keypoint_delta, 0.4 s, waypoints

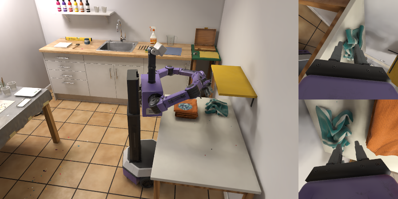R 491 954 1590, 38 92 1, -92 38 -2, 41. L 619 1031 1780, 39 59 -70, 30 -80 -51, 37. Base. Camera 1094, 0 53 85, 100 0 0

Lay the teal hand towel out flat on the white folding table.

R500500500 L528542472493475486502482479 B500500500
